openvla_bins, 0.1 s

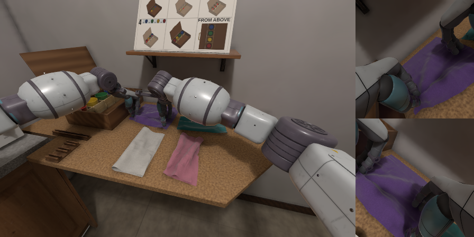R -65 2 755, 1 86 52, 13 -51 85, 55, tips 21 21 153, 30 96 155, 6 96 154. L -247 -29 794, -2 85 53, -43 47 -77, 0, tips 22 -51 154, 29 -68 155, 5 -63 155. Base. Head 10 32. Camera 1327, 0 -85 -52

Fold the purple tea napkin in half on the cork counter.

128 129 129 128 128 128 118 128 128 128 128 128 128 128 128 128 128 128 128 128 128 128 0 128 128 128 128 128 128 128 128 128 128 128 128 128 128
